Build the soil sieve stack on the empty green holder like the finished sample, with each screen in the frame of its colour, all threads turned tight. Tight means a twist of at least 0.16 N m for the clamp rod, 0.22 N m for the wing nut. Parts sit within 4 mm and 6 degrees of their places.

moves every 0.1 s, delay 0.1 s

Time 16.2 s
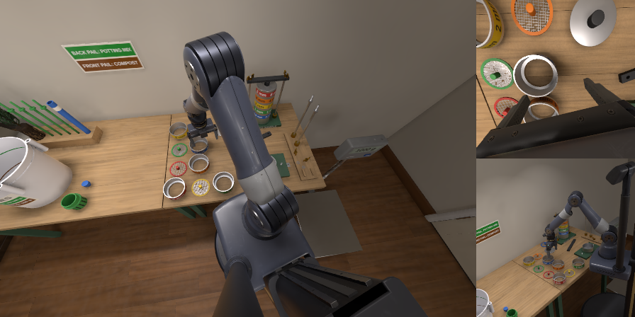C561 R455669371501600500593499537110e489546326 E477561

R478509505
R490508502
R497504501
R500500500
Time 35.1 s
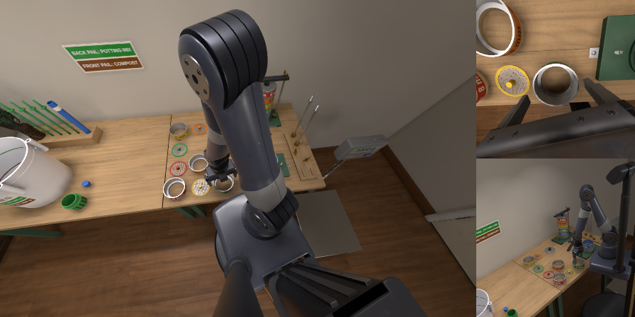C560 R482673319501600500593500537110e495532306 E477561

R501513501
R502525501
R501527501
R501523500501500501481
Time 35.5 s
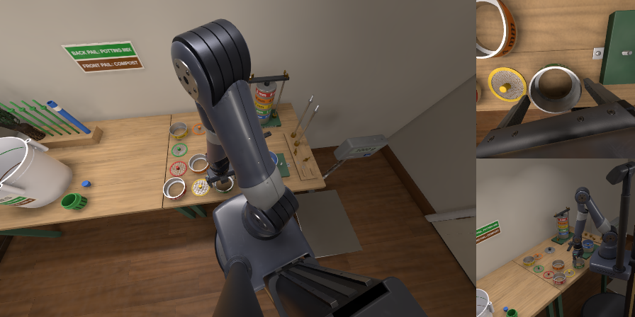C560 R483680319501600500593500537110e490536311 E477561

R501513499
R501504499500500500500
hold
R501498500
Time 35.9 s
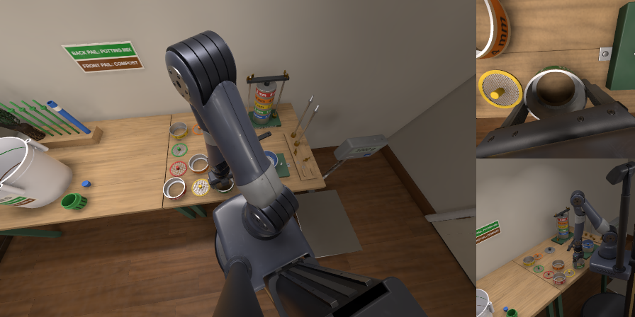C560 R483685319500600500593500537099e485542317 E477561

R505489501
R510477503
R520466507
R530460510
